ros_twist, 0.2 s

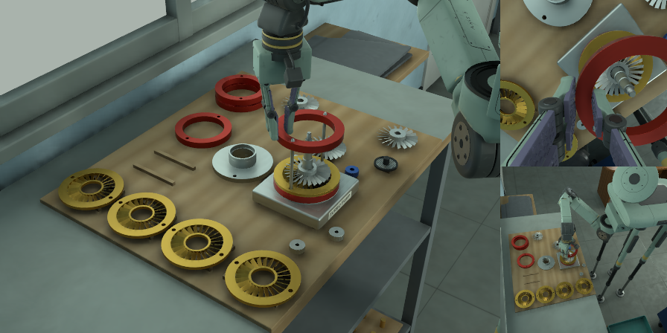R 550 114 175, 0 0 -100, -67 -75 0, 15. Base. Camera 23 911 780, 48 -65 -59, -81 -59 -1

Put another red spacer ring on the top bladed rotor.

twist: {linear: {x: -0.003, y: -0.003, z: -0.047}, angular: {x: 0.00, y: 0.00, z: 0.00}}
gripper: {position: 0.000}
cmd_vel: {linear: {x: 0.000, y: 0.000}, angular: {z: 0.00}}
